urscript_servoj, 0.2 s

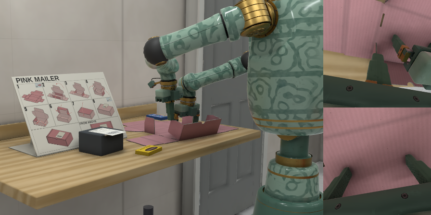R joints 65 -3 -92 55 84 -85 93, 486 34 16, 10 -1 -99, -8 -100 0, 108. L joints 71 35 -88 92 99 -88 80, 467 146 92, 0 -11 -99, -7 -99 11, 0. Torso joints 391. Base. Camera -669 1373 386, 69 -71 -15, -72 -70 1
servoj([1.1296, -0.0580, -1.5991, 0.9642, 1.4593, -1.4847, 1.6313]) # right
rq_move(6) # right
servoj([1.2411, 0.6081, -1.5398, 1.6104, 1.7334, -1.5357, 1.3961]) # left
rq_move(255) # left
set_torso([0.391])
set_base([0.000, 0.000, 0.0000])

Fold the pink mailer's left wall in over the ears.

servoj([1.1179, -0.0753, -1.6063, 0.9247, 1.4516, -1.4737, 1.6092]) # right
rq_move(5) # right
servoj([1.2696, 0.5591, -1.5099, 1.5048, 1.7175, -1.5275, 1.3406]) # left
set_base([0.000, 0.000, 0.0003])
